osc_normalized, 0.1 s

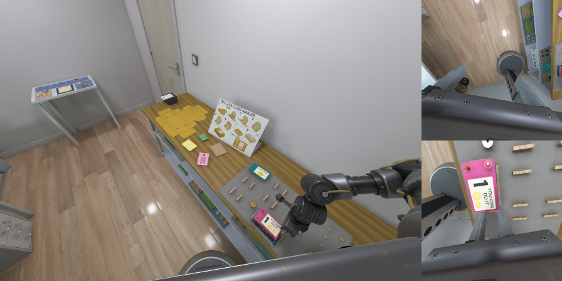R 249 -353 119, 0 0 -100, 64 -77 0, 26. L 349 468 570, 0 0 -100, 0 -100 0, 110. Base. Head -7 46. Camera 130 -10 820, 69 -9 -72, -12 -99 0

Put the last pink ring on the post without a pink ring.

[-0.127, -0.072, -0.031, 0.000, 0.001, 0.040, 0.52, 0.000, 0.000, 0.000, 0.000, 0.000, 0.000, -1.00, 0.000, 0.000, 0.000, 0.000, 0.000]
